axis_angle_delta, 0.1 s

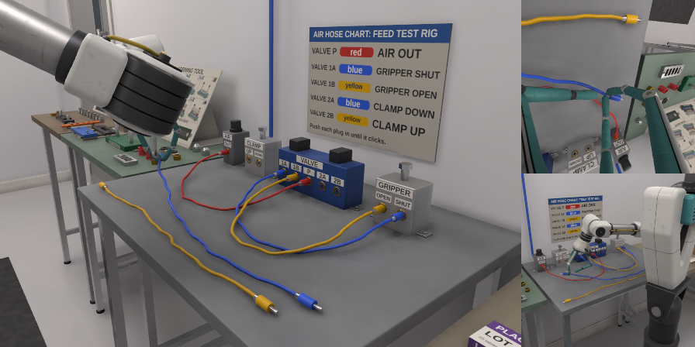R 569 -77 926, 30 30 -90, 65 63 43, 15, tips 0 -27 168, 7 -2 195, -8 -1 195. Base. Camera -113 -937 1227, 75 58 -31, 61 -79 -1

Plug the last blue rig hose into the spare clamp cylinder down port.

position: 2.7 -2.9 0.1; rotation: -0.01 -0.01 -1.00 12.8; gripper: 2.2; thumb: 0.0 0.0 0.0; index: -2.0 -0.3 -0.8; middle: 2.1 -0.3 -0.9
base: 0.0 0.0 0.0
